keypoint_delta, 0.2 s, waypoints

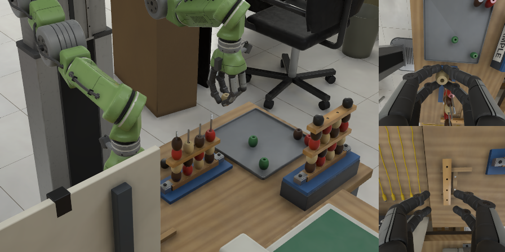R -113 889 990, 0 100 0, 74 0 68, 45, tips 18 -30 147, 18 31 146, -18 31 146, -18 -31 146. L 121 842 1366, 1 100 0, 72 0 -70, 1, tips 18 8 146, 18 -8 146, -18 -8 146, -18 10 146. Base. Camera 1019, 1 57 82, 100 -3 0

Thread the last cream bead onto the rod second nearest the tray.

R500501499503500504497499498i500500500m500500500r500500500 L475477457495500503502500496t500499500i500502500m500502500r500500500 B500500500
